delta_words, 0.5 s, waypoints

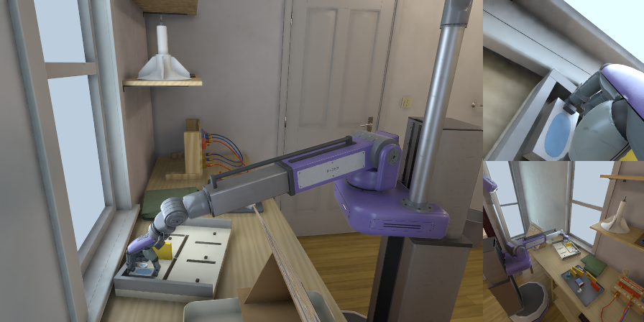R -297 607 779, 1 100 0, -99 1 11, 40, tips 15 5 122, 15 87 123, 7 33 78, -8 30 71, -17 31 64. Base. Camera 1471, 0 30 95, 100 -1 0

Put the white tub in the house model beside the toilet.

R down 4 ccw 1 close 15t500505500i500497501m500500501r500500499l501500500 B500500500
